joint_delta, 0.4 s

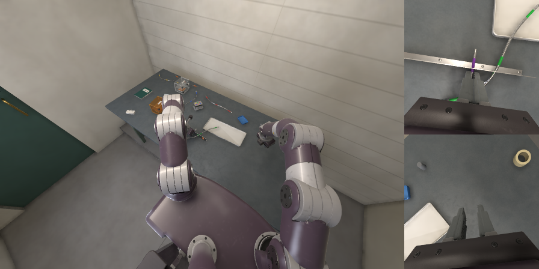R joints -24 58 13 74 140 -26 85, 579 -31 164, 34 -16 -93, -45 -89 0, 26. L joints 43 60 34 70 97 15 40, 437 458 35, 38 -1 -92, -2 -100 0, 4. Torso joints 919. Base. Camera 1 44 906, 45 32 -83, 58 -81 0

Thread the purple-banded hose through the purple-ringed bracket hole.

L499505492501495500507496 B500500500
